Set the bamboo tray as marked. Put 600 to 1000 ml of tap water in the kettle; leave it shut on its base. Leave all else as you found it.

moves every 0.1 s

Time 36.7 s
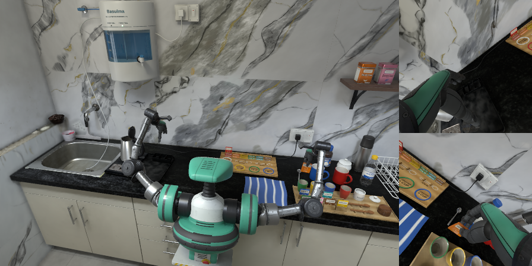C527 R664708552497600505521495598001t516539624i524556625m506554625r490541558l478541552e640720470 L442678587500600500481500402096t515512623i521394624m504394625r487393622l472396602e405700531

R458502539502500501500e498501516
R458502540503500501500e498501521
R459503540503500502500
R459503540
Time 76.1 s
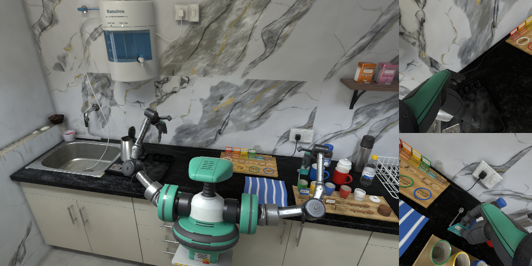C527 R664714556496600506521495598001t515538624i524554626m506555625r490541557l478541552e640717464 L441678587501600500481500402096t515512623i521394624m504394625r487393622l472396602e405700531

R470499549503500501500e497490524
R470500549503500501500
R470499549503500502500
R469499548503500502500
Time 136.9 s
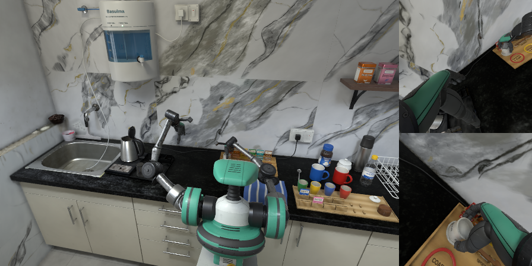C527 R553741630500599511504489599065t516506625i524586626m507586626r490542558l478541552e600712531 L472678581501600500480500402096t515512623i521394624m504394625r487393622l472396602e435700525

Rr500498507l501498506
Rl500499504
R500494500r500500504l500500502
R500484500l500500502
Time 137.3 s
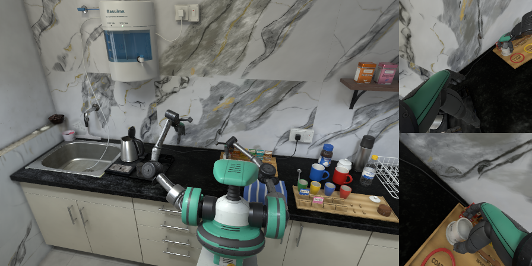C527 R553740630500599511504489599072t516503625i524590625m507590625r490540564l478540557e600712531 L472678581501600500480500402096t515512623i521394624m504394625r487393622l472396602e435700525

R503473497r500500502
R508466493500501500500t499500500e503481496
R521469486499503500500l501500501e521480494
R535481477499505500500e546488491
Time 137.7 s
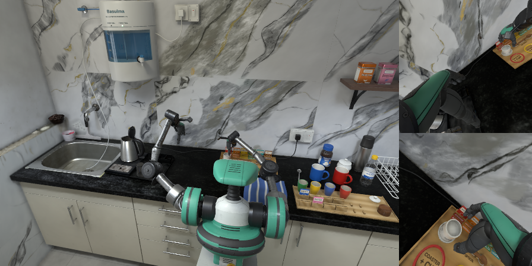C527 R558728626501599510507490599072t515503625i524590625m507590625r490540566l479539559e602706529 L472678581501600500480500402096t515512623i521394624m504394625r487393622l472396602e435700525

R547494470499507501500l500500501e562496488
R551500467499507501500e563501484
R551499466499507501500e557498479
R550500466499507500500
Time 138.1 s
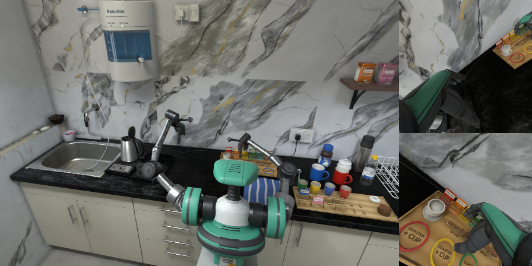C527 R578728613501599510516490598072t515503625i524590625m507590625r490540566l478539559e626705523 L472678581501600500480500402096t515512623i521394624m504394625r487393622l472396602e435700525

R550499467499508500500
R551500466498508500500
R551500466498507500500
R551499466499507500500e538505468
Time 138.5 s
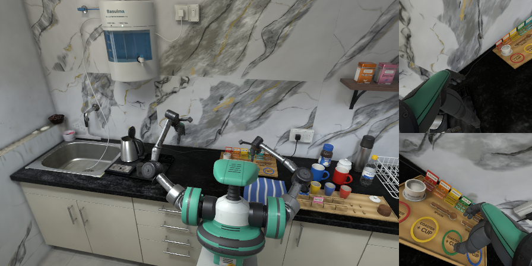C527 R598728600501600509526491596072t515503625i524590625m507590625r490540566l478539559e644706512 L472678581501600500480500402096t515512623i521394624m504394625r487393622l472396602e435700525

R551499467499507500500e535503465
R551499467499508500500e532505464
R550499467498508500500e529507463
R550500466498507500500e527508461
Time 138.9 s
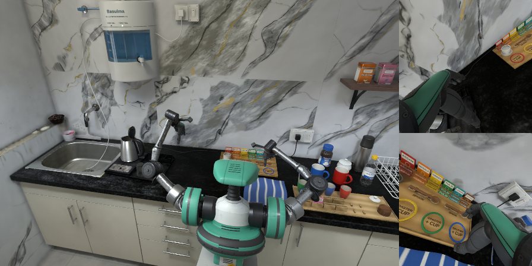C527 R618727587502600508536491593072t515503625i524590625m507590625r490540566l478539559e657709497 L472678581501600500480500402096t515512623i521394624m504394625r487393622l472396602e435700525

R550499466499507500500e524507459
R550499467499507500500
R550498467499507500500
R550499467499507500500
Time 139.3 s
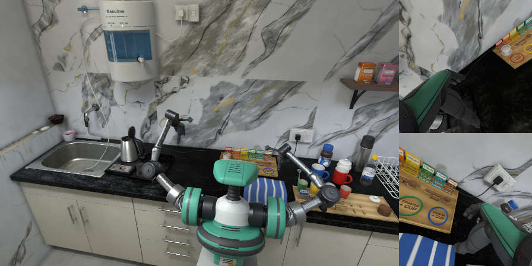C527 R638727573502600508545492589072t515503625i524590625m507590625r490540566l478539559e666712481 L472678581501600500480500402096t515512623i521394624m504394625r487393622l472396602e435700525

R550499467499508500500
R550499467499508500500
R550499467499507500500
R550500467499507500500
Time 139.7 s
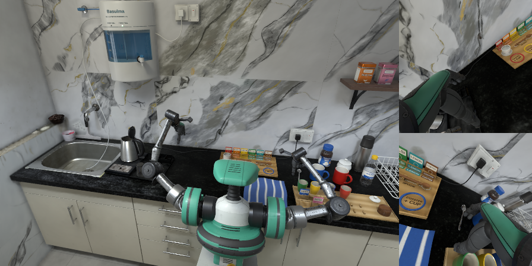C527 R657727560503600507554493584072t515503625i524590625m507590625r490540566l478539559e670717465 L472678581501600500480500402096t515512623i521394624m504394625r487393622l472396602e435700525

R550499467499507500500
R549499467499508500500
R549499467499508500500
R550499467499508500500
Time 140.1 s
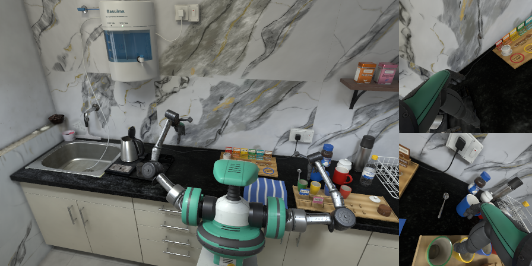C527 R677727547503600505562494578072t515503625i524590625m507590625r490540566l478539559e670721452 L472678581501600500480500402096t515512623i521394624m504394625r487393622l472396602e435700525

R550499467499507500500
R550499467499507500500
R549500467499507500500e498507481
R549499467500507500500e498507485
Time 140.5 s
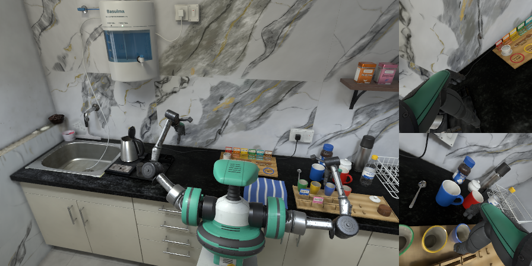C527 R697727534503600504570495572072t515503625i524590625m507590625r490540566l478539559e668723442 L472678581501600500480500402096t515512623i521394624m504394625r487393622l472396602e435700525

R549499467500507500500e497507488
R550499466500508500500e498504490
R550499466499508500500e498503494
R550498467499508500500
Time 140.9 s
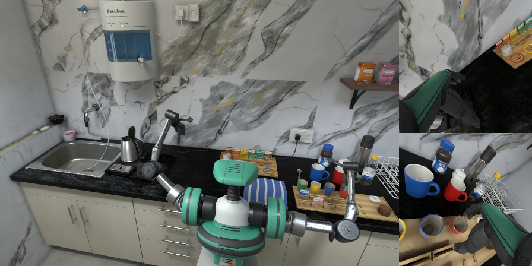C527 R717726520502600504577496564072t515503625i524590625m507590625r490540566l478539559e667725438 L472678581501600500480501402096t515512623i521394624m504394625r487393622l472396602e436700525

R549500467499507499500
R550499467499507499500
R550499467500507499500
R550499467500508500500
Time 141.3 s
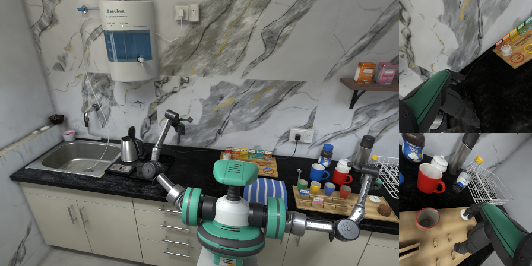C527 R737726507502600503583496556072t515503625i524590625m507590625r490540566l478539559e668725439 L472678581501600500480501402096t515512623i521394624m504394625r487393622l472396602e436700525

R549500468499508500500
R549500468499508499500
R543506472499506499500
R533516478500505499500
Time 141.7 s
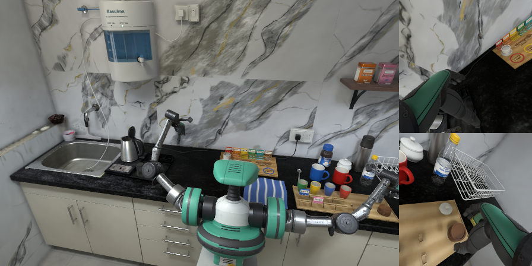C527 R755728495502600502587498548072t515503625i524590625m507590625r490540566l478539559e669722446 L472678581501600500480500402096t515512623i521394624m504394625r487393622l472396602e436700525

R520523487
R510524494500502499500
R503518498
hold
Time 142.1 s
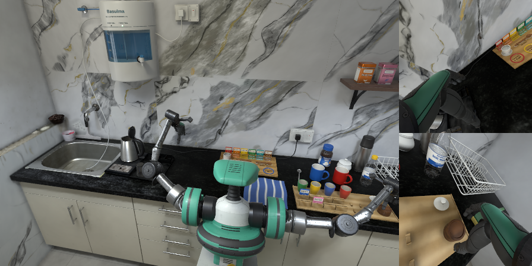C527 R759736492502600502589497546072t515503625i524590625m507590625r490540566l478539559e669723444 L472678581501600500480500402096t515512623i521394624m504394625r487393622l472396602e436700525

hold
R500499500
hold
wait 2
R497505503
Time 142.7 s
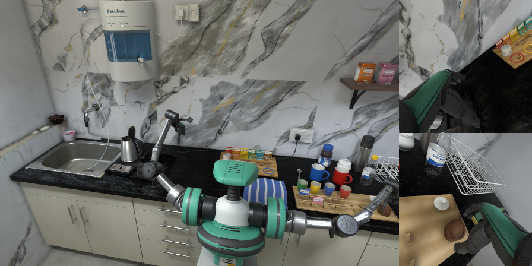C527 R759736492502600502589497546072t515503625i524590625m507590625r490540566l478539559e669723443 L472678581501600500480500402096t515512623i521394624m504394625r487393622l472396602e436700525

R495511506
R496516504
R499515501
R500510500
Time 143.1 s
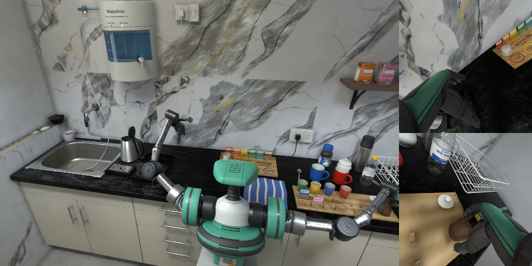C527 R758742494502600502589497546072t515503625i524590625m507590625r490540566l478539559e668724440 L472678581501600500480500402096t515512623i521394624m504394625r487393622l472396602e436700525

hold
hold
hold
Rt500502500i500495500m500495500
hold
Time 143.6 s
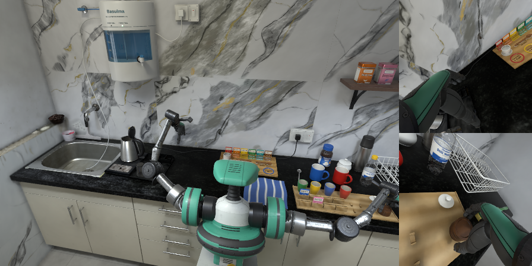C527 R758743494502600502589497546068t515504625i524587625m507587626r490540566l478539559e668724440 L472678581501600500480500402096t515512623i521394624m504394625r487393622l472396602e436700525

Ri500495500m500495500
Rt500502500i500495500m500495500
Rt500502500i500495500m500495500
Rt500502500i500495500m500495500
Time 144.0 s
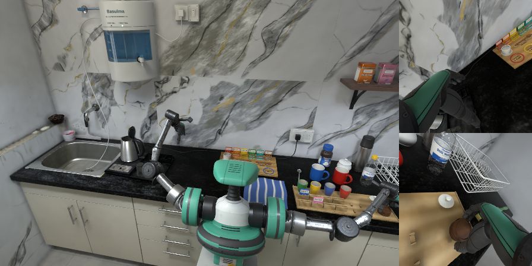C527 R758743494502600502589497546060t515506625i523581625m507581626r490540566l478539559e668724440 L472678581501600500480500402096t515512623i521394624m504394625r487393622l472396602e436700525

Rt500502500i500495500m500495500
Rt500503500i500495500m500494500
Rt500498500i500495500m500499500
Rt500500499i500499500m500499500
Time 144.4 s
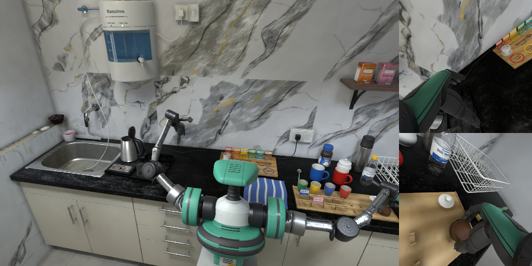C527 R758743494502600502589497546057t515505625i524576626m506578626r490540566l478539559e668724440 L472678581501600500480500402096t515512623i521394624m504394625r487393622l472396602e436700525

Rt500506500i500499500m500498499r500500499l501500499
Rt501512500i500497500m500495499r500500497l501500497
R500495500t501512500i500496499m500494498
R500485500t501513500i499493499m500492499r500500497l501500497
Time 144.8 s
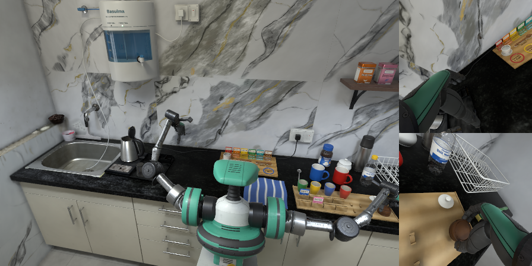C527 R758742494502600502589497546054t515507625i524576625m507577625r490540563l479539557e668724440 L472678581501600500480500402096t515512623i521394624m504394625r487393622l472396602e436700525

R497475502r500500497
R492468504l500500498
R482469510499499500500t500513499r500500497l500500498
R469475517499498500500
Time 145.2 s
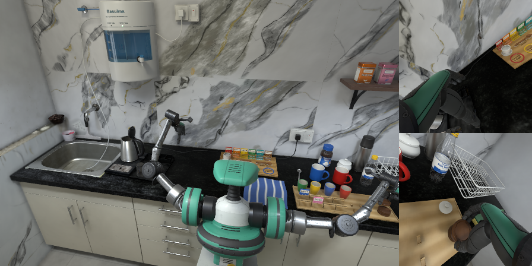C527 R753730497503600501588497547054t515507625i523576625m507576626r491540560l479540554e669722444 L472678581501600500480500402096t515512623i521394624m504394625r487393622l472396602e436700525

R458484523500497500500r500501497l500501498
R452492526
R449498528500498500500
R448500528500497501500i500494499m500493498r499501499l500501499
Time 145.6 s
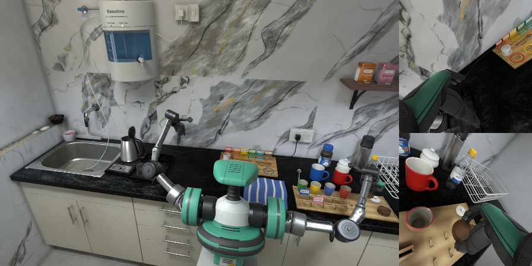C527 R734727507504600501587496550054t515507624i523576625m507576626r491541557l479541552e667724437 L472678581500600500480500402096t515512623i521394624m504394625r487393622l472396602e436700525

R447500529500497501500e499504495
R447500529500497501500
R447500529500497501500r500501499l500501499
R447500529500497501500
